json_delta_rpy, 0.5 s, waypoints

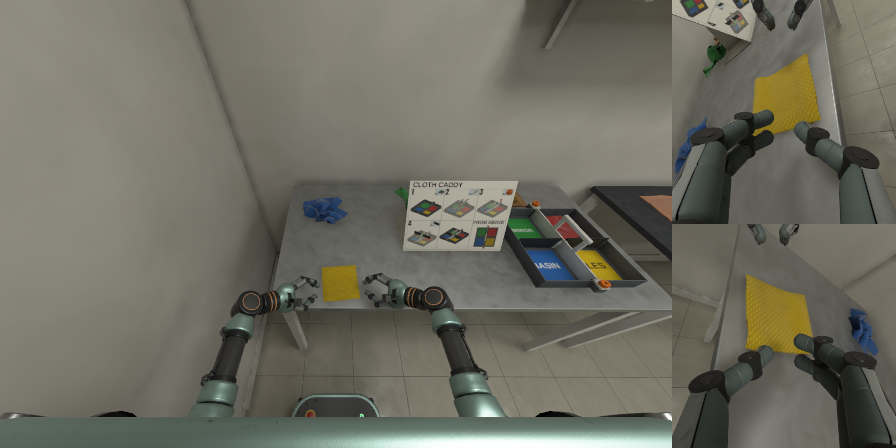R 481 -115 873, 45 71 -54, 77 0 64, 20, tips 0 -19 145, 12 18 147, -12 18 147. L 468 77 874, 45 -71 -55, -77 1 -64, 20, tips 0 19 145, 12 -18 146, -12 -18 146. Base. Head 0 49. Camera 130 0 1610, 66 0 -75, 0 -100 0

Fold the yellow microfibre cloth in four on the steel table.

{"right": {"position": {"x": 24.9, "y": 17.5, "z": -5.5}, "rotation": {"roll": -0.9, "pitch": 4.8, "yaw": -0.7}, "grip": 0.25, "thumb": {"thumb_x": 0.0, "thumb_y": -6.0, "thumb_z": 0.0}, "index": {"index_x": 0.0, "index_y": 6.0, "index_z": 0.0}, "middle": {"middle_x": 0.0, "middle_y": 6.0, "middle_z": 0.0}}, "left": {"position": {"x": 30.0, "y": -15.1, "z": -6.0}, "rotation": {"roll": -2.3, "pitch": 4.9, "yaw": -1.2}, "grip": 0.25, "thumb": {"thumb_x": 0.0, "thumb_y": 6.0, "thumb_z": 0.0}, "index": {"index_x": 0.0, "index_y": -6.0, "index_z": 0.0}, "middle": {"middle_x": 0.0, "middle_y": -5.5, "middle_z": 0.0}}, "base": {"forward": 0.0, "left": 0.1, "turn_left": 0.0}}
